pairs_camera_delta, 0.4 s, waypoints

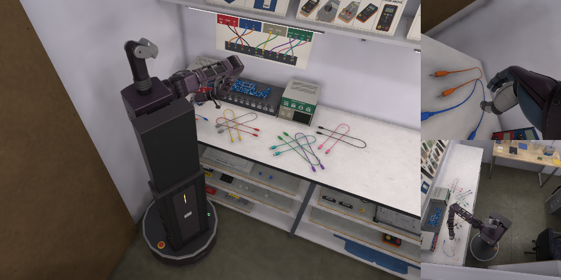R -86 -219 1805, -34 29 89, -94 -5 -34, 29, tips 13 19 104, 18 60 105, 3 61 106, -11 61 102, -23 63 92. Base. Camera 2125, -3 -65 -76

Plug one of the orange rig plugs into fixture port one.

position x=-14 y=+23 z=+1 rotation rx=-8.6 ry=-18.7 rz=-37.2 grip=-1 thumb thumb_x=+0 thumb_y=+0 thumb_z=+0 little little_x=+0 little_y=+0 little_z=+0 | base forward=+0 left=+0 turn_left=+0.0
